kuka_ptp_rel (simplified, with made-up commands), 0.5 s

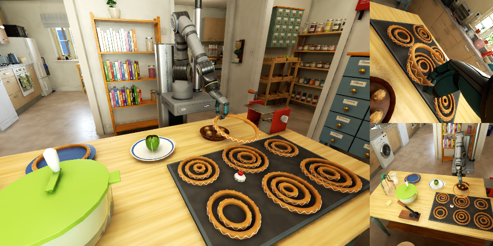R joints 44 12 42 128 11 10 -27, 459 15 158, -5 -1 -100, 98 22 -5, 9, tips 13 29 104, 19 50 105, 4 51 105. Torso joints 582. Base. Camera 1024 -396 433, -84 36 -41, 39 92 -1

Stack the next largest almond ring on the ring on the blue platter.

PTP_REL {A1 11.20, A2 -12.46, A3 -6.98, A4 3.73, A5 8.36, A6 7.48, A7 0.60}
GRIP(0.0)
